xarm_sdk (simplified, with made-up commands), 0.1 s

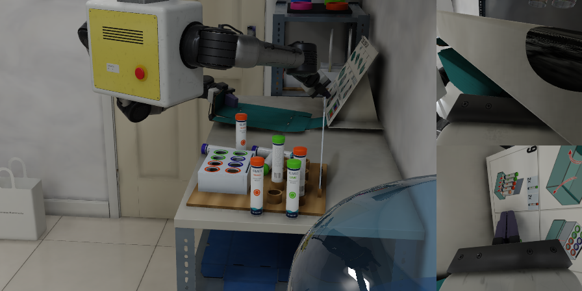R 805 -192 921, 74 -22 -64, 44 -57 70, 0. L 529 51 909, -23 -96 -16, 97 -23 1, 0. Base. Camera -1293 -1208 1528, 76 56 -34, 59 -81 0
right.set_servo_cartesian([804.7, -192.5, 920.7, 132.4, -18.9, 57.0])
right.set_gripper_position(0)
left.set_servo_cartesian([529.3, 50.8, 908.6, 177.4, 80.9, 74.1])
left.set_gripper_position(0)
base.move(0.0, 0.0, 0.0)

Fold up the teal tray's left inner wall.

right.set_servo_cartesian([807.2, -198.4, 915.8, 132.4, -18.9, 57.2])
right.set_gripper_position(45)
left.set_servo_cartesian([526.3, 47.8, 908.5, 176.2, 80.7, 73.4])
